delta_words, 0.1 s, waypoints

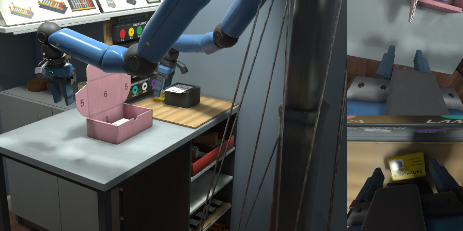R -43 578 1964, -20 97 9, 38 0 92, 94. L -355 456 1426, 9 99 13, 87 -2 -50, 41. Base. Camera 627, 1 33 94, 100 -2 0

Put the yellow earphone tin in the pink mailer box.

R down 8 tipaway 0 L right 0 tipaway 0 B501500500
